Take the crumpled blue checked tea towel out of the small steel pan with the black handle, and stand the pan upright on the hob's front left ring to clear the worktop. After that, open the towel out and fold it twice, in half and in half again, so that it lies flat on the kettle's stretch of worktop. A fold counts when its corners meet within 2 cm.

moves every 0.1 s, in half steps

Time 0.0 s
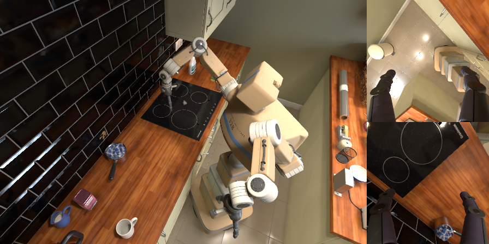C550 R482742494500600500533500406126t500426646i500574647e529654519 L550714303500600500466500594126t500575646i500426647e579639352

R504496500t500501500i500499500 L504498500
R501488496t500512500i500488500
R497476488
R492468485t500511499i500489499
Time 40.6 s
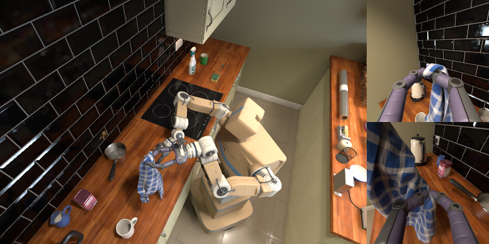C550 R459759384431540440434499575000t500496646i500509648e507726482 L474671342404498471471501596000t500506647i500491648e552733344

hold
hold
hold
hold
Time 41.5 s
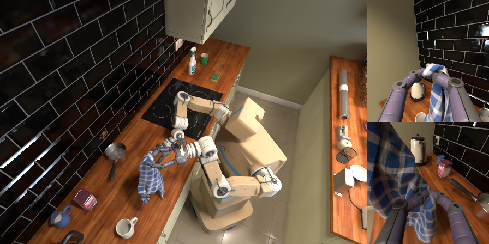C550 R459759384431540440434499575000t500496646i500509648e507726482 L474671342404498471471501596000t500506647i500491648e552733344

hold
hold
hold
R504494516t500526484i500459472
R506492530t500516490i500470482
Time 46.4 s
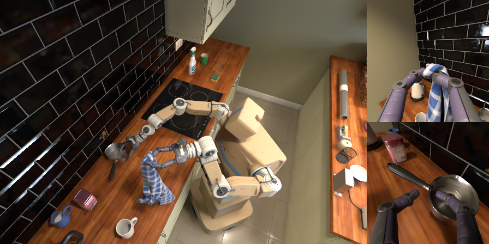C550 R411783416427556462454500589032t500475646i500524647e503740482 L474671342404498471471501596000t500506647i500491648e552733344

hold
hold
hold
hold
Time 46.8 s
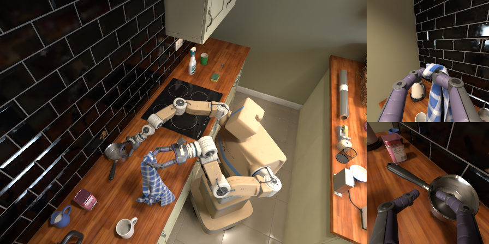C550 R411783416427556462454500589032t500475646i500524647e503740482 L474671342404498471471501596000t500506647i500491648e552733344

hold
hold
hold
hold
hold
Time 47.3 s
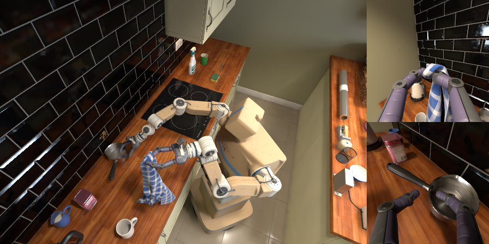C550 R411783416427556462454500589032t500475646i500524647e503740482 L474671342404498471471501596000t500506647i500491648e552733344

hold
hold
hold
hold
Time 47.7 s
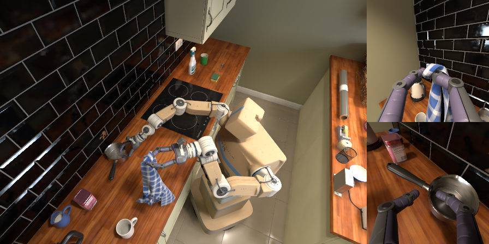C550 R411783416427556462454500589032t500475646i500524647e503740482 L474671342404498471471501596000t500506647i500491648e552733344

hold
hold
hold
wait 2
R504500500
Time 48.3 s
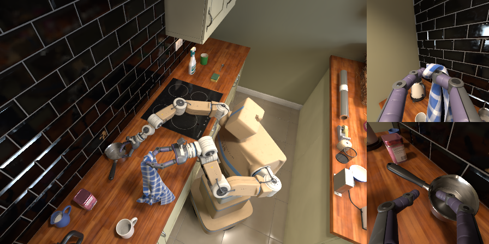C550 R411783416427556462454500589032t500475646i500524647e503740482 L474671342404498471471501596000t500506647i500491648e552733344

R496516499502496502500
R490536499502494502500
R488544498502494502500
R488544498e501526472
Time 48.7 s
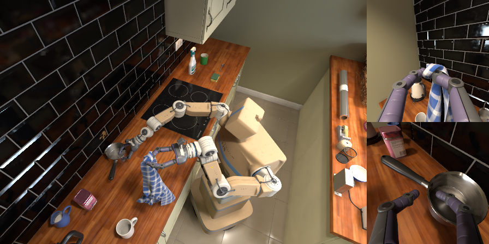C550 R408791416428556460451499587032t500475646i500524647e503744480 L474671342404498471471501596000t500506647i500491648e552733344

R492538497500498502500e501520472
R496532497500498500500e503520471
R502518498
hold
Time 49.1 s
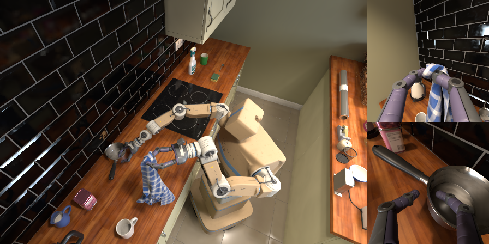C550 R406797415428556459450499586032t500475646i500524647e503747476 L474671342404498471471501596000t500506647i500491648e552733344

hold
hold
R504498501
hold
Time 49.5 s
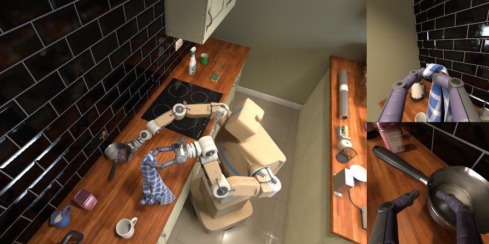C550 R406797415428556459450499587032t500475646i500524647e503747476 L474671342404498471471501596000t500506647i500491648e552733344

hold
Rt500504500i500495500
hold
Rt500504500i500495500
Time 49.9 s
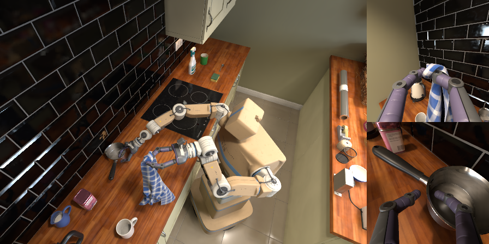C550 R406797415428556459450499587025t500478646i500520647e503747476 L474671342404498471471501596000t500506647i500491648e552733344

Rt500504500i500495500
Rt500504500i500495500
Rt500504500i500495500
Rt500504500i500495500
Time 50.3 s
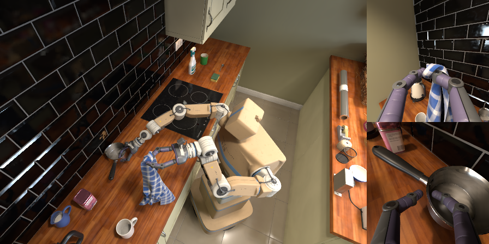C550 R406797415428556459450499587015t500483646i500515647e503747476 L474671342404498471471501596000t500506647i500491648e552733344

Rt500504501i500495500
Rt500504501i500495500
Rt500505500i500494500
Rt500506500i500494500
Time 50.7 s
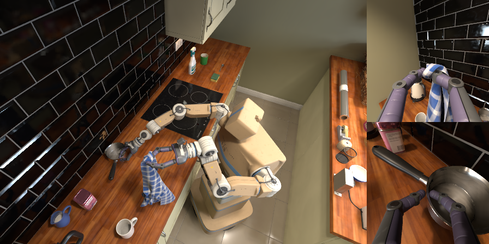C550 R406797415428556459450499587005t500488646i500510647e503747476 L474671342404498471471501596000t500506647i500491648e552733344

Rt500506500i500499500
Rt500505500i500501499
Rt500502499i500495498
Rt500504497i500489495
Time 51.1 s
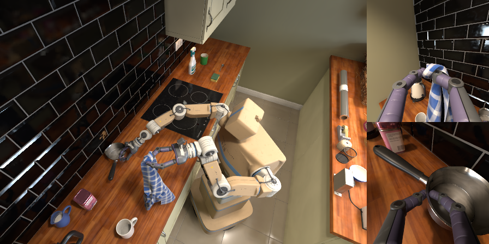C550 R406797415428556459450499587000t500493646i500510647e503747476 L474671342404498471471501596000t500506647i500491648e552733344

Rt500506496i500483493
Rt500507496
Ri500486494
Ri500487495
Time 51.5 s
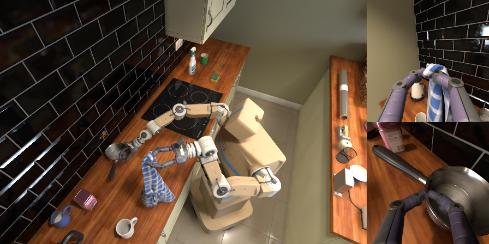C550 R406797415428556459450499586000t500492645i500507646e503747476 L474671342404498471471501596000t500506647i500491648e552733344

hold
hold
hold
R506494501
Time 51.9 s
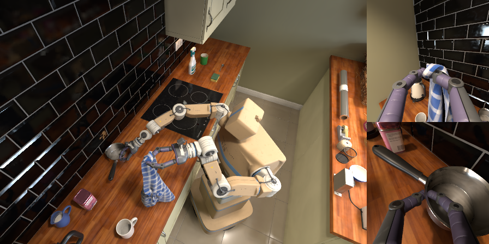C550 R407797415428556459450499586000t500492646i500506647e503747476 L474671342404498471471501596000t500506647i500491648e552733344

hold
hold
hold
hold
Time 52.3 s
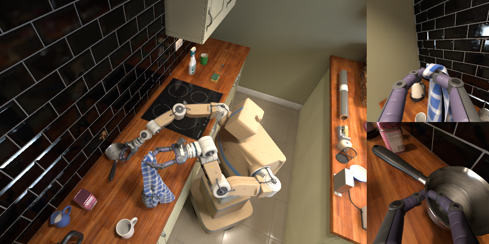C550 R407797415428556459450499586000t500492646i500506647e503747476 L474671342404498471471501596000t500506647i500491648e552733344

hold
hold
hold
hold
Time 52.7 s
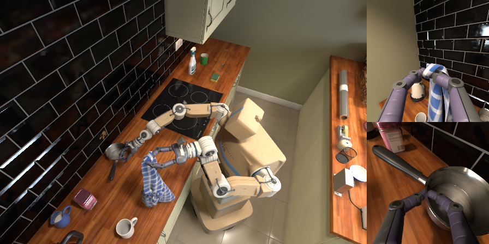C550 R407797415428556459450499586000t500492646i500506647e503747476 L474671342404498471471501596000t500506647i500491648e552733344

R523496509500490502500
R540496517502482500500
R551494524502476500500
R553494522502474500500
